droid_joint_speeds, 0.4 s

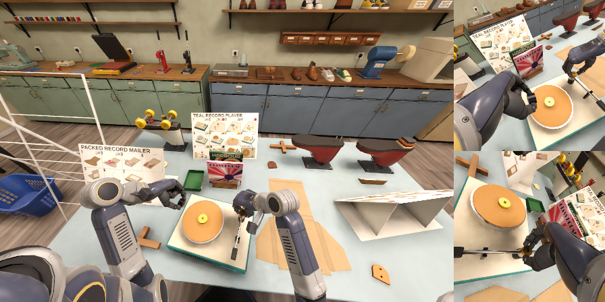R joints -8 5 -10 112 21 -85 -30, 393 -32 137, 0 0 -100, 62 79 0, 18, tips 12 29 124, 24 60 125, 7 63 125, -10 43 56, -22 42 51. L joints 15 10 15 126 43 -113 -9, 365 193 238, -11 -41 -91, -97 24 1, 9, tips 15 -31 124, 15 -65 125, 7 -45 63, -10 -43 55, -22 -42 50. Torso joints 691. Base. Camera 114 8 737, 73 6 -69, 8 -100 0

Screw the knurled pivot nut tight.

[-0.01, 0.12, 0.00, 0.14, -0.01, -0.23, 0.14, 0.73, -0.011, -0.042, 0.010, 0.003, 0.028, 0.006, 0.001, 0.031, 0.009, 0.001, -0.004, 0.001, 0.000, 0.000, 0.000, -0.22, 0.22, -0.25, -0.29, -0.08, -0.06, -0.12, 1.00, 0.000, 0.000, 0.000, 0.000, 0.000, 0.000, 0.000, 0.000, 0.000, 0.000, 0.000, 0.000, 0.000, 0.000, 0.000, 0.000, 0.000, 0.000, 0.000]
